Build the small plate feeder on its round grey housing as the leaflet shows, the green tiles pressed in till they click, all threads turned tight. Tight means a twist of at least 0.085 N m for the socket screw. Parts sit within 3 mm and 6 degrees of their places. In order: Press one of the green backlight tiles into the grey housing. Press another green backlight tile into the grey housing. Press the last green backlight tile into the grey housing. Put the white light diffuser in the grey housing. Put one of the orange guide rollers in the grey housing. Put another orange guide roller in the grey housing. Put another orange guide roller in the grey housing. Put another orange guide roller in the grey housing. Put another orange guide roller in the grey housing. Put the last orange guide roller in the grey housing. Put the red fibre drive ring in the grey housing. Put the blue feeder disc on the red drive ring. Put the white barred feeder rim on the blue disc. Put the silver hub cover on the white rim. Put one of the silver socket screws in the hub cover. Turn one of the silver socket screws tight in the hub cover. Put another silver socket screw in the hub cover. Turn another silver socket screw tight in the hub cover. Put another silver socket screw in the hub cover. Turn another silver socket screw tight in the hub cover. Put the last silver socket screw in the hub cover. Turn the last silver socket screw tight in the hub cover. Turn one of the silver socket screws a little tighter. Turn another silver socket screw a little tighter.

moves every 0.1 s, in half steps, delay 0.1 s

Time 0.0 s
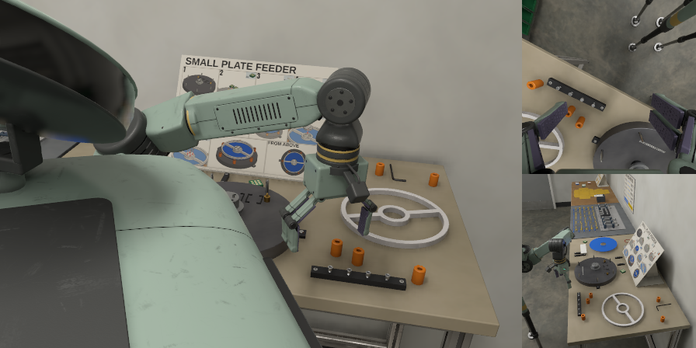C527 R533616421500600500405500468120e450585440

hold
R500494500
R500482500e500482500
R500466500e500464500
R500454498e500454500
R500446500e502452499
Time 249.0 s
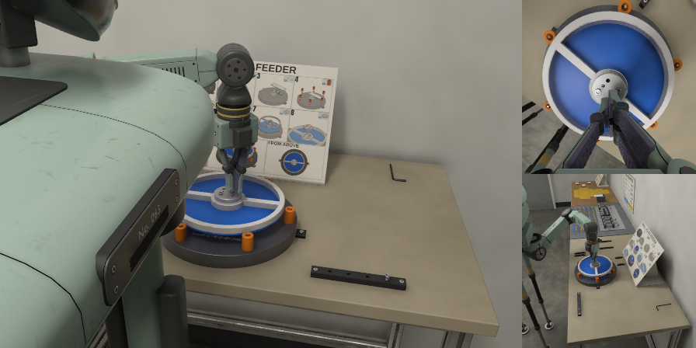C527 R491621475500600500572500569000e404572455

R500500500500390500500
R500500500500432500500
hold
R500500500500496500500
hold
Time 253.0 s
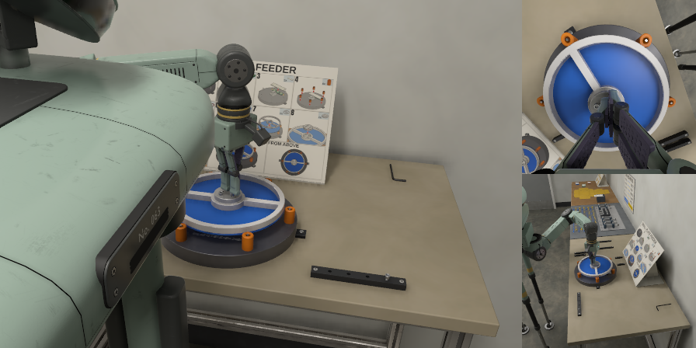C527 R491621475500600500445500416000e404573455

R500500500500382500500e500502500
R500500500500380500500e499494496
R500500500500382500500e500498500
R500500500500380500500e499506504
R500502500500380500500e500500500
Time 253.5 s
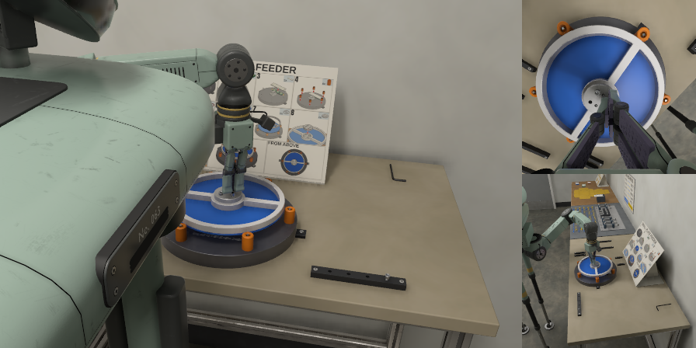C527 R491621475500600500560500420000e404573455

R500502500500380500500e500500500
R500500500500382500500e500504502
R500500500500380500500e500500500
R500500500500378500500e502502500
R500500500500380500500e501494496
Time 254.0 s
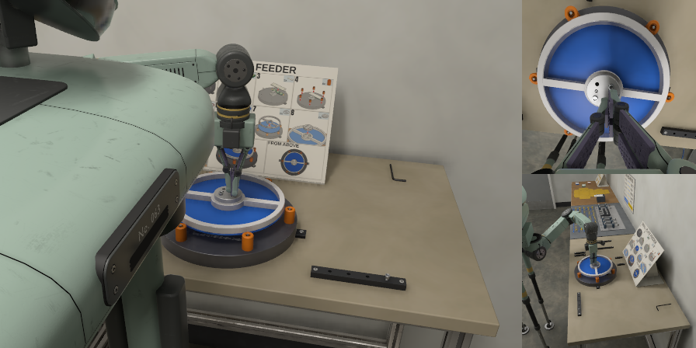C527 R491621475500600500600500508000e403573455

R500500500500380500500e502500500
R500500500500384500500e503502503
R500500500500382500500
R500500500500390500500e500470484
R500500498500432500500
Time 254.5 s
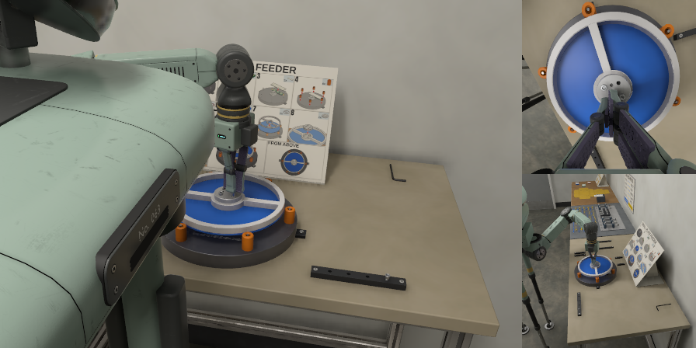C527 R491621475500600500537500593000e403571454

R500500500500474500500
hold
hold
R500510500e499512506
R500518500500510500500
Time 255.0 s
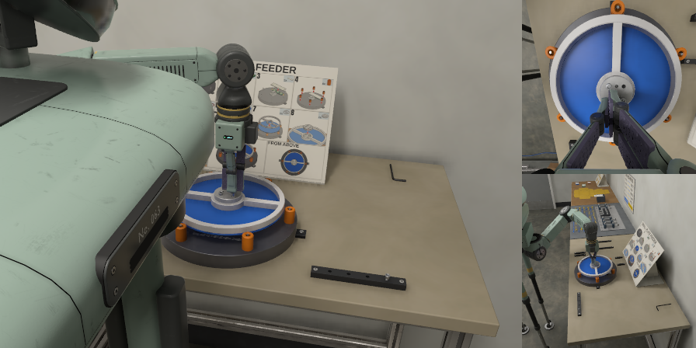C527 R491622474500600500516500599000e403569453

R500514500500550500500
R500512502500594502500
R500512502500616502500
R500512502500622500500e504560528
R500512500498620500500e504544519
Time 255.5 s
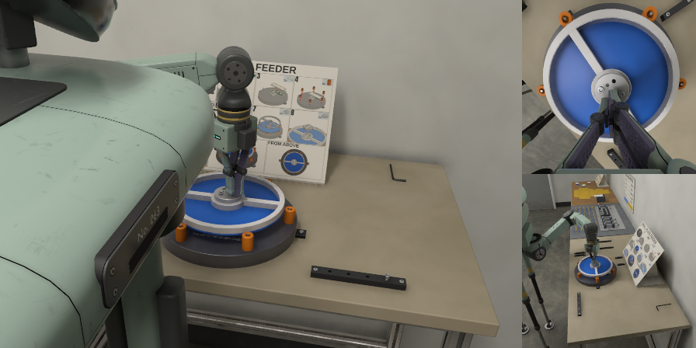C527 R491622475500600500582500557000e404579458

R500512500498622501500e504524511
R500512500500620500500e500502500
R500512500500620500500e498508501
R500512500500620500500e500506502
R500512500500620502500e499510504
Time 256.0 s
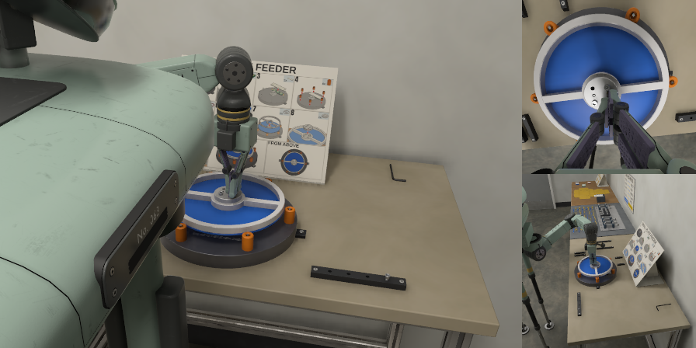C527 R491622475500600500587500451000e404581459

R500512500500622500500e498502500
R500512502500622500500e500504500
R500512502500618502500e498502500
R500512502500620502500e500508502
R500512502500622502500e498506501
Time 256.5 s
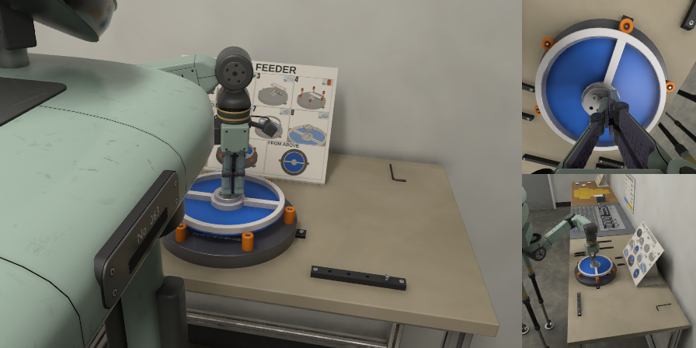C527 R491622474500600501505501400000e404581459

R500512502500622500500e498502500
R500512502500620500500e498502500
R500512502500620502500e500504502
R500512502500622502500e501510504
R500512502500620502500e498502500
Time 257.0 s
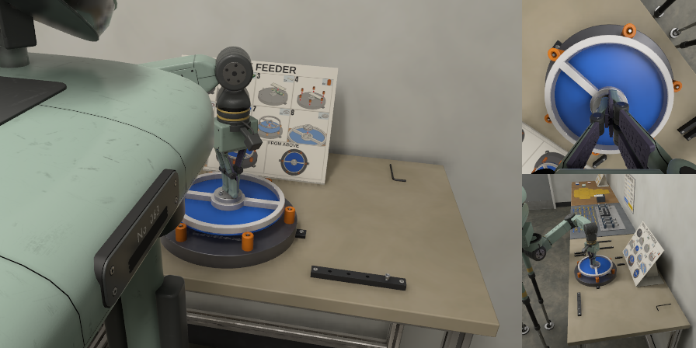C527 R491622474500600500407500463000e404582459

R500512502500620500500e498504500
R500510502500612500500e497496497
R500502502500572500500e499490496
R500494502500516502500
R500492500500456500500
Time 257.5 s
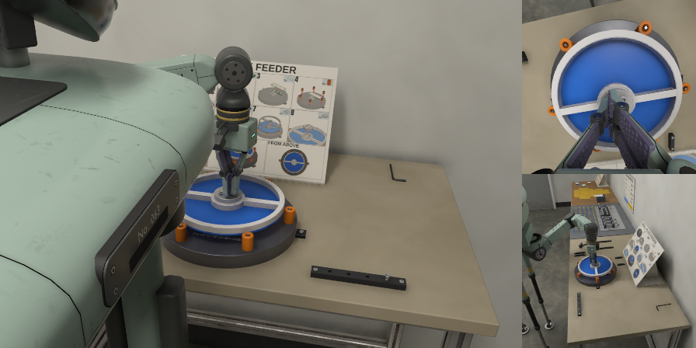C527 R491622475500600500407500536000e404581458

R500494498500408500500e497472487
R500498500500386500500
R500502502500380500500e500466484
R500500500500380500500e498482491
R500500500500380500500e500504502
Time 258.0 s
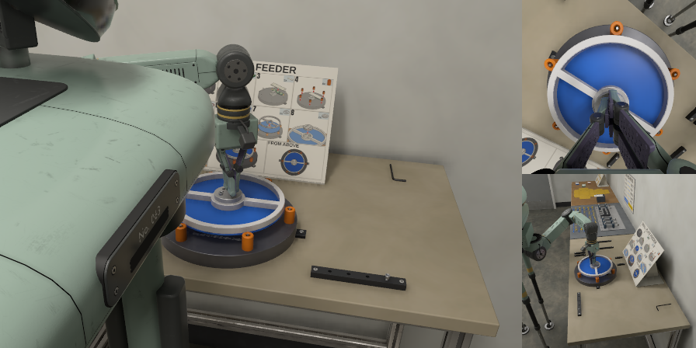C527 R491621475500600500414500448000e403573455

R500500500500382500500e500500500
R500500500500380500500e500500500
R500500500500384500500e501508504
R500502500500380500500e500498498
R500502500500380500500e502500500
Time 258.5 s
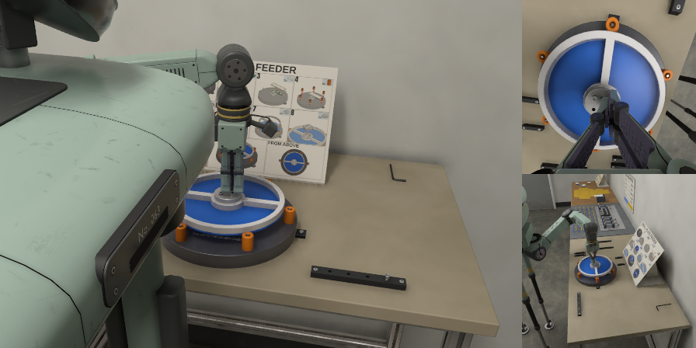C527 R491621475500600500509500400000e404573455

R500500500500382500500e500496498
R500500500500384500500e500496498
R498500500500380500500e500506502
R500500500500382500500e500500500
R500500500500382500500e500498500
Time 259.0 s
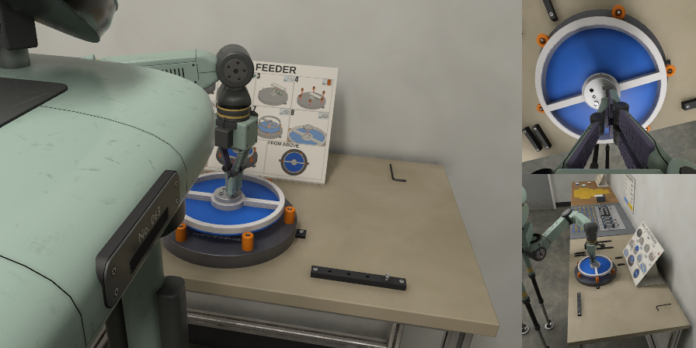C527 R491622475500600500597500475000e404573455

R500500500500382500500e501506504
R500500500500382500500e502500500
R500500500500380500500e501492496
R500500500500380500500e500498498
R500500500500380500500e500486492
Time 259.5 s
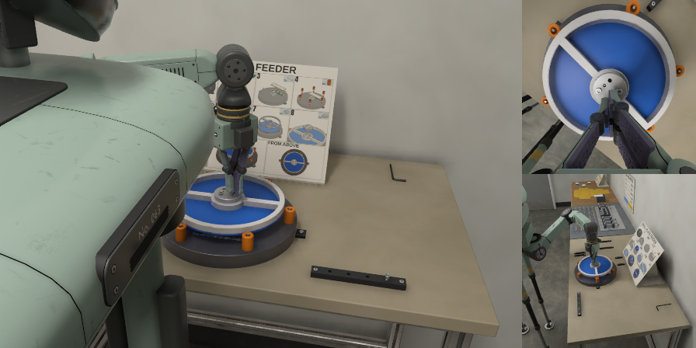C527 R491621475500600500565500576000e403572454

R500500500500388500500
R500500500500430500500
R500500500500478500500
hold
hold
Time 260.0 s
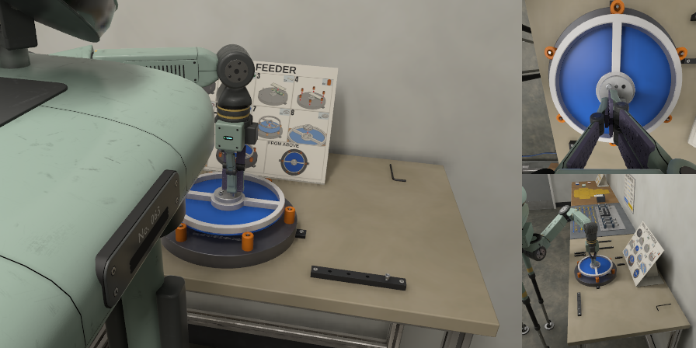C527 R491622475500600500517500599000e404567451

R500508500e498516508
R500518500500508500500e498530516
R500514500500550500500e499540522
R500512500500594500500e500550525
R500512500500616502500e502556527
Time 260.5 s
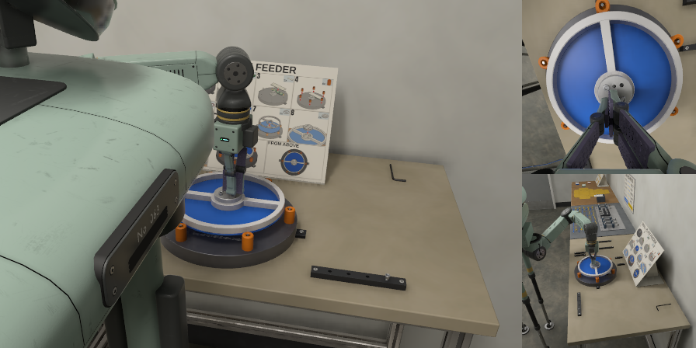C527 R491622475500600500541500591000e403572454

R500512500500620502500e506556526
R500512500498622500500e504544519
R500512500498622500500e499518506
R500512500500622500500e498508501
R498512500500618502500e497496497
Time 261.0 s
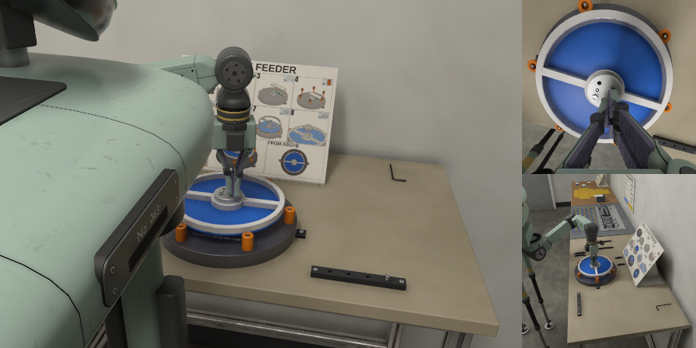C527 R491623475500600500600500493000e404582459

R498512500500620502500e500506502
R498512500500622500500e498504500
R498512500500620500500e498510501
R498512500500620502500e498502500
R498512501500622502500e500496498
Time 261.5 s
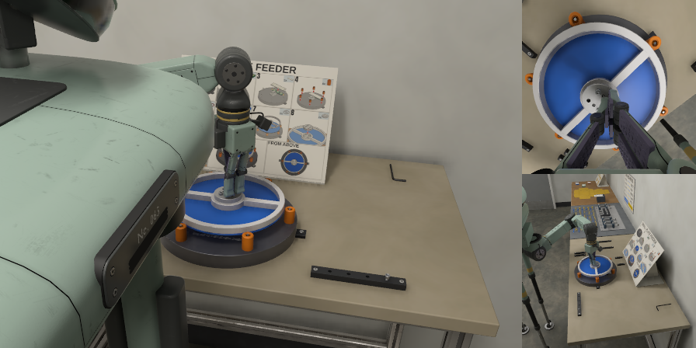C527 R491623474500600501537501407000e404582459

R498512501500620502500e498502500
R500512502500622502500e498506501
R500512502500622502500e501510504
R500512502500618502500e498502500
R500512502500618500500e498508501
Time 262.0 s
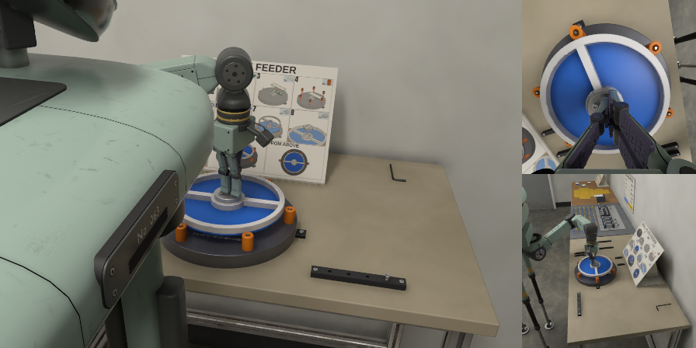C527 R491623474500600501441501419000e404582459

R500512502500620500500e498504500
R500512502500620502500e499510504
R500512502500620502500e500500500
R500510502500612502500e500506502
R500502502500572500500e501506502
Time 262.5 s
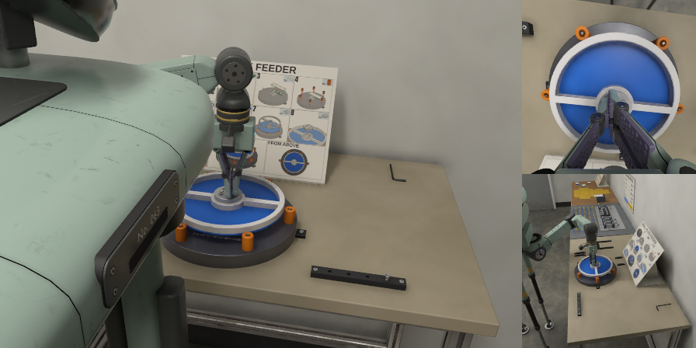C527 R491623474500600500403500526000e404582459

R500494502500520500500
R500492500500456500500
R500494498500406500500
R500500500500384500500e497468485
R500500500500382500500
